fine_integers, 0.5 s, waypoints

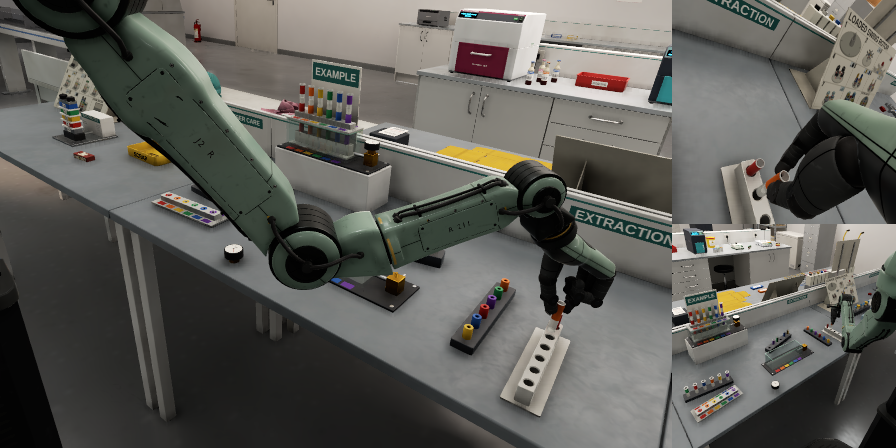R 668 -368 107, 0 0 -100, 84 -55 0, 1, tips 21 42 149, 22 71 150, 8 53 84, -13 49 74. Base. Camera -92 -591 587, 61 65 -45, 75 -66 5
66819,-36832,10652,27624,14938,42,65,2062,4199,14861,2174,7060,15041,841,5287,8370,-1336,4912,7423,0,0,0

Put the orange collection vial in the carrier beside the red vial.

66686,-36981,8652,27279,14756,411,0,2121,4527,14773,2136,6794,14965,838,5284,8355,-1336,4915,7459,30,0,1
